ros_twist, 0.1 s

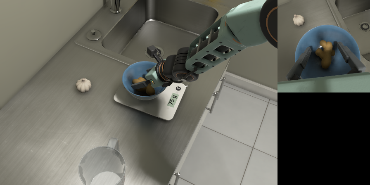R 676 318 79, 54 39 -74, 59 -81 0, 76. Camera 38 526 875, 58 -18 -79, -29 -96 0

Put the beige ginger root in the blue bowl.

twist: {linear: {x: -0.080, y: -0.050, z: 0.181}, angular: {x: 0.14, y: -0.12, z: -0.02}}
gripper: {position: 0.076}
